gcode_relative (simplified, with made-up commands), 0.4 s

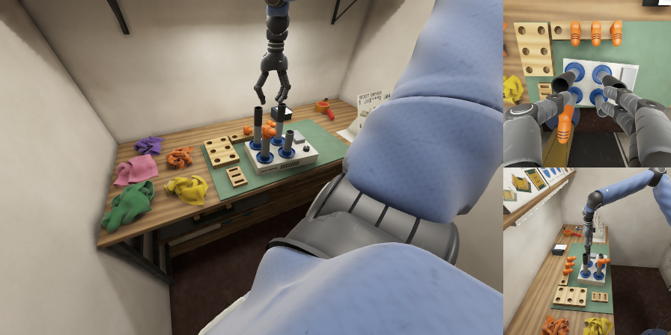R 569 -667 325, 0 1 -100, -44 -90 -1, 54, tips 0 -39 176, 15 37 178, -15 37 178. Base. Head -46 44. Camera 111 -68 629, 50 -51 -70, -72 -70 0

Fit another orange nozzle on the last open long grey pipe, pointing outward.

G91 G1 X54.8 Y-76.8 Z-5.0 A0.1 B-0.2 C1.3 S54.0
